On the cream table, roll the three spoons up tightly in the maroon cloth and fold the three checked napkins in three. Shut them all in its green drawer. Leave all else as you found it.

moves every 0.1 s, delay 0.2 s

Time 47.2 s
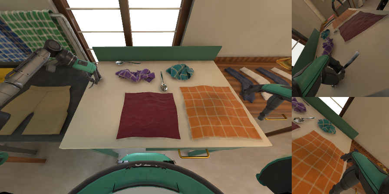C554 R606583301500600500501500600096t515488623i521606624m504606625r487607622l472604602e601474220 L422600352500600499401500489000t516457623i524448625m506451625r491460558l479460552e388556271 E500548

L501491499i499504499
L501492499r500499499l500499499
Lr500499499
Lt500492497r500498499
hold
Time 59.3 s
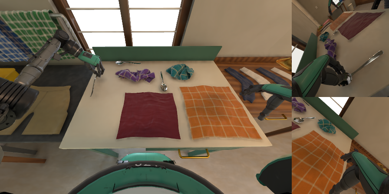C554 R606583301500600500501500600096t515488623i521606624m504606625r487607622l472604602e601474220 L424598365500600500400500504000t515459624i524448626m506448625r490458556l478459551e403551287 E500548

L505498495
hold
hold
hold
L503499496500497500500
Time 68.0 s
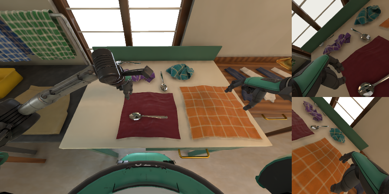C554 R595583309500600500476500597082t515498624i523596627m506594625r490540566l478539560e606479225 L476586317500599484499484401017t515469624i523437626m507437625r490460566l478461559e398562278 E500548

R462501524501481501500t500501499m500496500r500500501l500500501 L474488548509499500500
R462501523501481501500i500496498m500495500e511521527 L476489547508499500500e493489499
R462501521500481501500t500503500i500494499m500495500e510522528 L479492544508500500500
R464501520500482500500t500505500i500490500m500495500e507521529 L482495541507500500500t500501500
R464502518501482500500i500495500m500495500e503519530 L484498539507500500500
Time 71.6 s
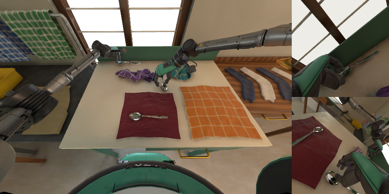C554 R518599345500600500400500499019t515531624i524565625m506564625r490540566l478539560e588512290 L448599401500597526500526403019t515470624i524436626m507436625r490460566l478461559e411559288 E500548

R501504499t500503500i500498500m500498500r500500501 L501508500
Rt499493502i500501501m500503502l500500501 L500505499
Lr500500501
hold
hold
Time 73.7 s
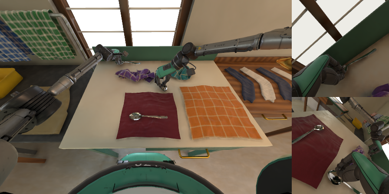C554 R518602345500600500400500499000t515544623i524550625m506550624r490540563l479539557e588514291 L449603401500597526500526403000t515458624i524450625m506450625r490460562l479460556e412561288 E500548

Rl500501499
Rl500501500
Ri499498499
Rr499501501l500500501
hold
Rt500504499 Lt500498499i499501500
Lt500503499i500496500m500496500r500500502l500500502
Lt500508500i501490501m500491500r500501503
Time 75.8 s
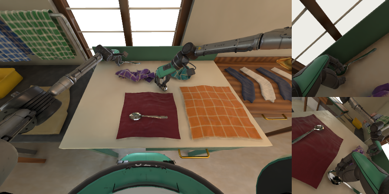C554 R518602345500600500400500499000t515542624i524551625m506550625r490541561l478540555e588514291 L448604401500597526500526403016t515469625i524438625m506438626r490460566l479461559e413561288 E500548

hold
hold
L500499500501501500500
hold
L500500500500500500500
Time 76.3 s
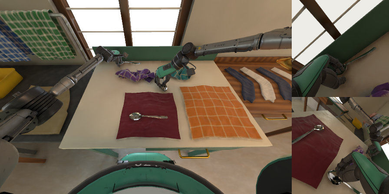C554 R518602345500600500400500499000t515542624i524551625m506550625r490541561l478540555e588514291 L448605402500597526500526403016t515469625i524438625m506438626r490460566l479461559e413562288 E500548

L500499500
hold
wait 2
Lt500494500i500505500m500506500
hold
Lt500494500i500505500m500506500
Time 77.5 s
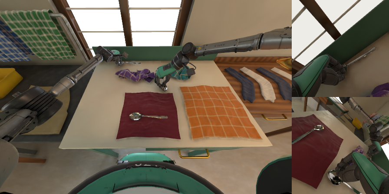C554 R518602345500600500400500499000t515542624i524551625m506550625r490541561l478540555e588514291 L448605402500597526500526403000t515460625i524447626m506448626r490460566l479461559e413562288 E500548

Lt501491497i499504498r500500497l500500498
Lt500495499i499502499m500502499l501500497
Lt500496499i499502500r500500497
Lr500499498l500499498
hold
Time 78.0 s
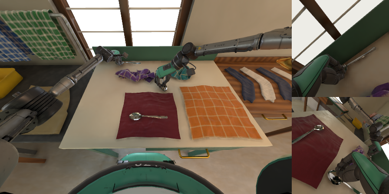C554 R518602345500600500400500499000t515542624i524551625m506550625r490541561l478540555e588514291 L448605402500597526500526403000t515457624i524449625m506449625r490460563l479461557e413562288 E500548

Lr499499499l500499499
hold
Lt500498499i500500499m500501499
Lt500505500i500494500m500494500r500500502l500500501
Lt500513500i501486501m500486500l501502503
Lt500515501i501486501m500485501
Li500490500r500500502l500501503
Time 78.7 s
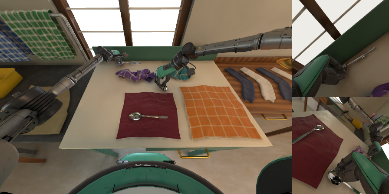C554 R518602345500600500400500499000t515542624i524551625m506550625r490541561l478540555e588514291 L448605402500597526500526403000t515458624i524447625m507448625r490459561l479460555e413562288 E500548

Lt500506500m500495500r500500502
Lr500500502
hold
hold
hold
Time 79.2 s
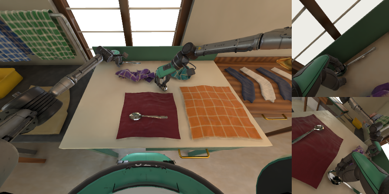C554 R518602345500600500400500499000t515542624i524551625m506550625r490541561l478540555e588514291 L448605402500597526500526403025t515473625i524433626m507433625r490459565l478461559e413562288 E500548

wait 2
L500500501
L500500502
L500500503
L500500503
L500500503
L501500503
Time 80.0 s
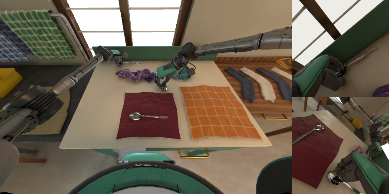C554 R518602345500600500400500499000t515542624i524551625m506550625r490541561l478540555e588514291 L448605403500597526500526403026t515474624i524433626m507432625r490459565l478461560e414561288 E500548

hold
hold
hold
L499500499498500500500t500499500i500501500m500501500
L499499498495500500500t500498500i500502500m500502500
L499498497493500500500t500495499i500503499
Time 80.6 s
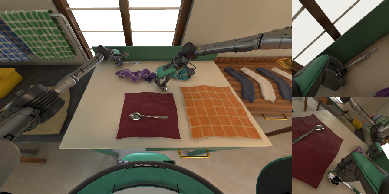C554 R518602345500600500400500499000t515542624i524551625m506550625r490541561l478540555e588514291 L449605404500597526500526403026t515474624i524433626m507432625r490459565l478461560e415561289 E500548

L500497497492500500500t501489498i499506499m500504499r500500498l501499498
L500499498491500500500t501485496i499508498m499507498r500500497l501499497
L500499499490500500500t500501500i500499500m500501500r500501501l501500500
L500499499490500500500t499508502i501496501m500498501r500500502l500500502
L501499499491500500500r500500502l500500502
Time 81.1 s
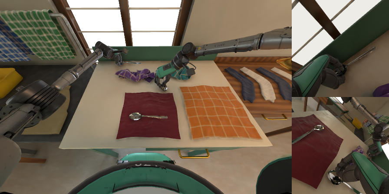C554 R518602345500600500400500499000t515542624i524551625m506550625r490541561l478540555e588514291 L448605402500599514500514401010t516463622i523439624m506437624r490459564l479461558e417558292 E500548

L500500499492500500500r500500501l500500501
L500500500494500500500
hold
L500500500499500501500
hold
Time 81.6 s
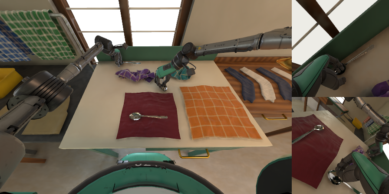C554 R518602345500600500400500499000t515542624i524551625m506550625r490541561l478540555e588514291 L448605401500600499500499400020t515471624i524435625m506435625r490460566l479461560e424553296 E500548

hold
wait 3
L500501500
L500502500
hold
L500500499
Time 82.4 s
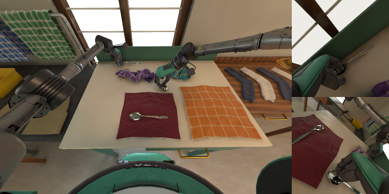C554 R518602345500600500400500499000t515542624i524551625m506550625r490541561l478540555e588514291 L448605401500600499500499400020t515471624i524435625m506435625r490460566l479461560e425553296 E500548

hold
L500499500
hold
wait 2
L500500498
L500501496
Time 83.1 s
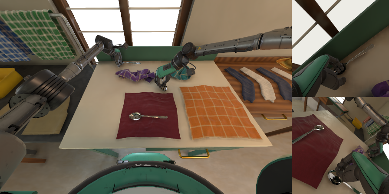C554 R518602345500600500400500499000t515542624i524551625m506550625r490541561l478540555e588514291 L448605401500600498500498400020t515471624i524436625m506435625r490460566l479461560e425553296 E500548

L500501495
L499501495
L499501494i500501500
L500501493i499501500
L500500493
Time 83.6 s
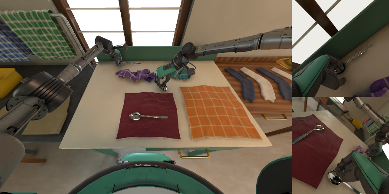C554 R518602345500600500400500499000t515542624i524551625m506550625r490541561l478540555e588514291 L448605400500600499500499400021t515471624i524435626m506435625r490460566l479461560e422554295 E500548

L499500492
L499501492i500502500
L500500493
L500500493
L501500494i500501499
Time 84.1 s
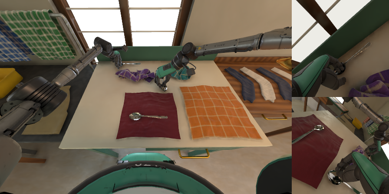C554 R518602345500600500400500499000t515542624i524551625m506550625r490541561l478540555e588514291 L448605396500600499500499400021t515471624i523435626m506435625r490460566l479461560e418556293 E500548

L500500495
L500500495
hold
hold
Li500500501
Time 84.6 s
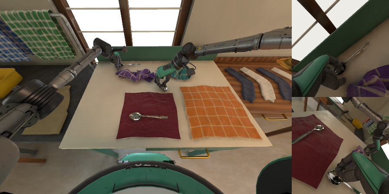C554 R518602345500600500400500499000t515542624i524551625m506550625r490541561l478540555e588514291 L448606393499600499500499400020t515471624i524436625m506435625r490460566l479461560e415558291 E500548

Li500499501
hold
L500498500
L500495500500499499500
L500493501
L500492501
L500492501501498500500
L500492501501497500500
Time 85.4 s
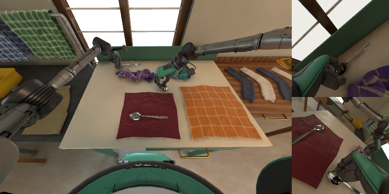C554 R518602345500600500400500499000t515542624i524551625m506550625r490541561l478540555e588514291 L448604393500600499501499400020t515471624i523436626m506435625r490460566l479461560e415557291 E500548

L500493503502496500500
L501493506502496500500
L501494508502496500500
L501495509502496500500
L501498510503496501500
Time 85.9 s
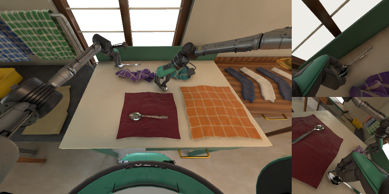C554 R518602345500600500400500499000t515542624i524551625m506550625r490541561l478540555e588514291 L448601395501600501506501400020t515471624i523436626m506435625r490460566l479461560e416556292 E500548

L501500510503496501500
L500502510503497500500
L499503508502498500500
L500505505502499500500
L500505502
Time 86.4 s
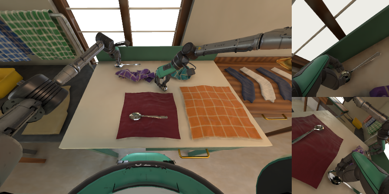C554 R518602345500600500400500499000t515542624i524551625m506550625r490541561l478540555e588514291 L449600399500600505512505401021t515471624i523436626m506435625r490460566l479461560e420555294 E500548

L500507500
L500507500
L500508500
L500506500
L500504500
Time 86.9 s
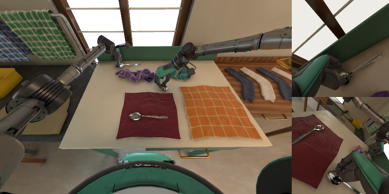C554 R518602345500600500400500499000t515542624i524551625m506550625r490541561l478540555e588514291 L449603401500600507513507401021t515471624i523436626m506435625r490460566l479461560e422556294 E500548

hold
hold
hold
Lt500495500i500506500m500505500
hold
Lt500495500i500507499m500505500
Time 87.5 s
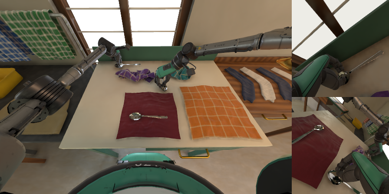C554 R518602345500600500400500499000t515542624i524551625m506550625r490541561l478540555e588514291 L448605402500600507513507401021t515471624i523436626m506435625r490460566l479461560e422556294 E500548

Lt500495500i500507499m500505500
Lt500495500i500506500m500505500
Lt500495500i500505500m500505500
Lt500495500i500499500m500505500
Lt500494500m500501500
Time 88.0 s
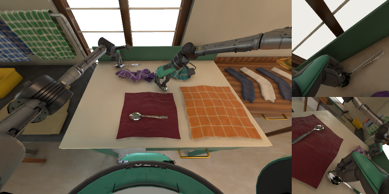C554 R518602345500600500400500499000t515542624i524551625m506550625r490541561l478540555e588514291 L449605402500600507513507401004t515463625i524445626m506444625r490460566l479461560e422556294 E500548

Lt500495498i499505498m500502498
Lt501488495i498509497m499506496r500500498l500500498
Lt502482492i498512496m499510495r500500497l501500497
Lt502482492
Li497511496r500500497l501499497
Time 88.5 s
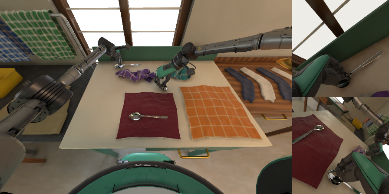C554 R518602345500600500400500499000t515542624i524551625m506550625r490541561l478540555e588514291 L448605402500600507513507401000t515459624i524446625m506445625r490460566l479461559e422556294 E500548

Lt502484493r500500497
Lt502486494m499509495l500500498
Lt502490496r500500497l500500498
Ll500500498
Lr500499497l500499498
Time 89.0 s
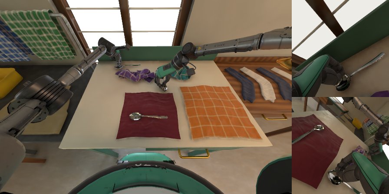C554 R518602345500600500400500499000t515542624i524551625m506550625r490541561l478540555e588514291 L448605401500600507513507401000t515452621i523450625m506449624r490460561l479460555e422556294 E500548

Lt503489495l500499498
Lr500499498
Lr500499499l500499499
Lt502493497i499507497m501504498r500499498l500499498
Lt501503500i500502499m501499500r500499497
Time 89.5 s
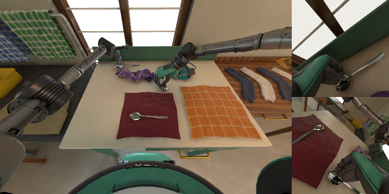C554 R518602345500600500400500499000t515542624i524551625m506550625r490541561l478540555e588514291 L449605402500600507513507401000t515452621i523449625m505449624r490459557l478459552e422556294 E500548

L500498500t500504501i500501500m500499501r500500499l500500499
L500495500499499500500t500506501i500499500m499497501r500501504l501502503
L500493499498498500500t499510502i501494501m500494502r500502509l501502507
L500492499496497500500t499511502i501493500m500493501r499501506l501502509
L499492499495497500500t500510502i500492501m500493501r499500504
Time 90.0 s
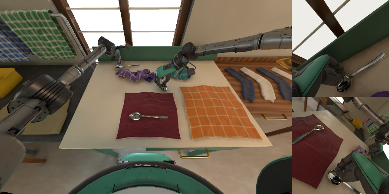C554 R518602345500600500400500499000t515542624i524551625m506550625r490541561l478540555e588514291 L448604402500600506514506401000t515456622i524448625m505447625r491459558l479460552e422556294 E500548

L500493499493498500500t500506501i500494500m500495500r500500502l500500502
L499496497491498499500t501506501i499494500m500495500r500500502l500500501
L500496496489498498500t500505500i500495499m501495499r500500502
L500497495488498498500i499496500r500500502
L500498495488498498500t500505500i500495500m501495500
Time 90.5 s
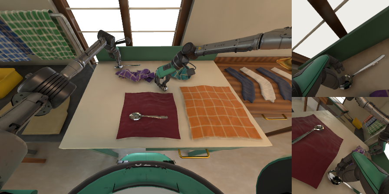C554 R518602345500600500400500499000t515542624i524551625m506550625r490541561l478540555e588514291 L448601400501600494518494402017t515469624i524437626m505437626r490460564l479461559e426551297 E500548

L500499495491499498500
Li500498500
hold
hold
hold
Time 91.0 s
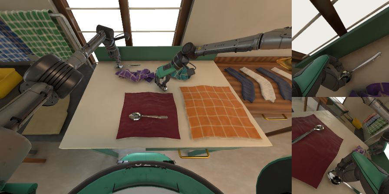C554 R518602345500600500400500499000t515542624i524551625m506550625r490541561l478540555e588514291 L448600398504598480520479404028t515474624i524432626m507432625r490460566l479461560e435544301 E500548

hold
L500502500499500500500
L500503500
L501504500498500500500
L500505500498499500500
L501505499
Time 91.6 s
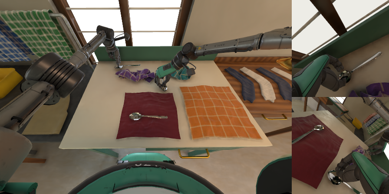C554 R518602345500600500400500499000t515542624i524551625m506550625r490541561l478540555e588514291 L448601398504598479520478404028t515475624i524432626m507431625r490460566l479461560e437543301 E500548

L500504499499500500500e508493500
L499503498e506496501
L498499500e504497500
Le500501500
hold
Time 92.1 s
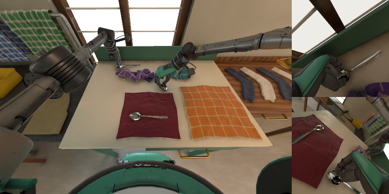C554 R518602345500600500400500499000t515542624i524551625m506550625r490541561l478540555e588513291 L448603397504597476520476405028t515475624i524432626m507431625r490460566l479461560e443538302 E500548

hold
hold
hold
hold
Le495503500
L500499499
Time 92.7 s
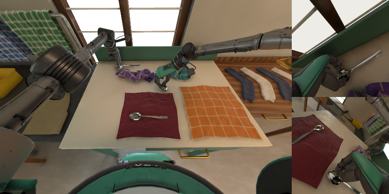C554 R518602345500600500400500499000t515542624i524551625m506550625r490541561l478540555e588514291 L448604397504597476520476405028t515475624i524432626m507431625r490460566l479461560e443539302 E500548

hold
hold
hold
L500501500501500500500
L500503500503500500500
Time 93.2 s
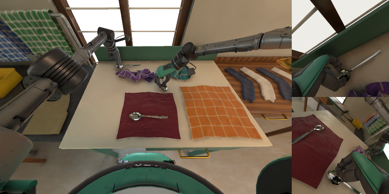C554 R518602345500600500400500499000t515542624i524551625m506550625r490541561l478540555e588514291 L448603397504597476520476405028t515475624i524432626m507431625r490460566l479461560e440540301 E500548

L499504500504500500500
L499503499503500500500
L500501499502500500500
hold
hold
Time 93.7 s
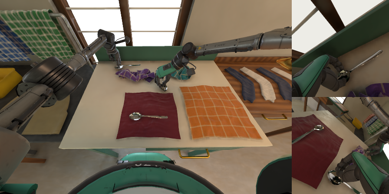C554 R518602345500600500400500499000t515542624i524551625m506550625r490541561l478540555e588514291 L448605397504598481520480404028t515475624i524432626m507431625r490460566l479461560e434545300 E500548

hold
Lt500497500i500503500m500503500
Lt500495500i500506500m500505500
Lm500505500
Lt500496500i500505500m500505500
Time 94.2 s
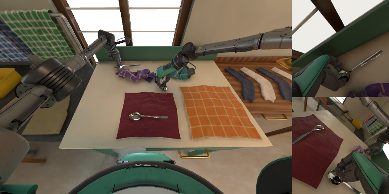C554 R518602345500600500400500499000t515542624i524551625m506550625r490541561l478540555e588514291 L448605397504598481520481404025t515473624i524433626m507433625r490460566l479461560e433546300 E500548

Lt500496500m500504500
Lt501498499i500502499m500502499
L500500500t501493498i499505498m500504498r500500498l500500498
Lt500501500i500501500m500501500r500499500l501500500
Lt500497500i500502500m500502500r500500499l500500499
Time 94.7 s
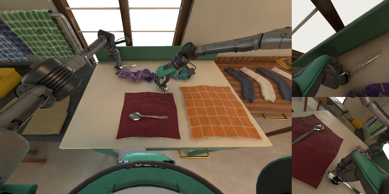C554 R518602345500600500400500499000t515542624i524551625m506550625r490541561l478540555e588514291 L448605397504598481520481404013t515468624i524440625m507439625r490460566l479461560e433546300 E500548

Lt500495499i500502500m499502500r500500497l500500497
Lm499503499r500500497l501500497
Lt500503501i500497501m500498501r500500502l500500501
Lr500500502l500500502
Lr500500502
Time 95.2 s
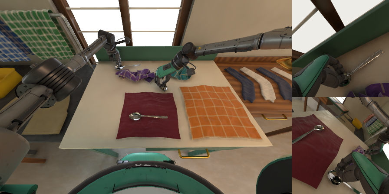C554 R518602345500600500400500499000t515542624i524551625m506550625r490541561l478540555e588514291 L448605397504598481520481404003t516461622i523443625m506443624r490460563l479461557e433546300 E500548

Li500499500r500500501l500500501
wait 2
Lt500495500i500505500m500505500
hold
Li500506500m500506500
Lt500496500i500506500m500506500
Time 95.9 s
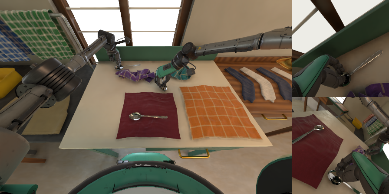C554 R518602345500600500400500499000t515542624i524551625m506550625r490541561l478540555e588514291 L448605397504598481520481404010t515466624i524440626m506441626r490460566l479461559e433546300 E500548

Lt500496500i500505500
Lt500498500
Lt500496498i499503498m500502498
Lt501492497i499504498m499504497r500500498l500499498
Lt501490496i499504498r500500497l501500497
